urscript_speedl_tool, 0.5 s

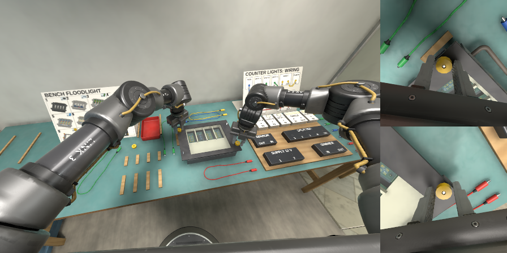R 250 591 427, 0 100 0, 95 0 -33, 31. L -64 593 517, 0 100 0, 74 0 68, 31. Base. Camera 1532, 0 74 67, 100 0 0

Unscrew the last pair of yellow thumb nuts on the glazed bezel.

speedl(in_tool([0.000, 0.000, 0.000, 0.00, 0.00, 2.24]), a=5) # right
rq_move(182) # right
speedl(in_tool([0.000, 0.001, -0.001, 0.00, 0.00, 2.24]), a=5) # left
rq_move(183) # left
set_base([0.000, 0.000, 0.000])
